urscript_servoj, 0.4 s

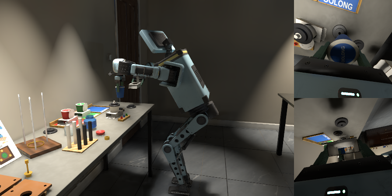R joints 115 60 -87 116 121 -49 133, 462 -128 187, 2 77 -64, -100 0 -3, 84. L joints 132 33 -96 99 99 -88 66, 519 142 182, 1 -1 -100, 1 -100 1, 79. Torso joints 365. Base. Camera -260 1942 533, 28 -94 -21, -96 -28 -1
servoj([2.0141, 1.0547, -1.5224, 2.0331, 2.1067, -0.8605, 2.3156]) # right
rq_move(60) # right
servoj([2.3000, 0.5808, -1.6800, 1.7279, 1.7328, -1.5344, 1.1447]) # left
rq_move(72) # left
set_torso([0.365])
set_base([0.000, 0.000, 0.0000])

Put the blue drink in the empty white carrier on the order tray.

servoj([2.0110, 1.0589, -1.5211, 2.0309, 2.1120, -0.8621, 2.3068]) # right
rq_move(68) # right
servoj([2.3010, 0.5752, -1.6791, 1.7248, 1.7339, -1.5358, 1.1466]) # left
rq_move(81) # left
set_base([-0.001, 0.034, 0.0000])
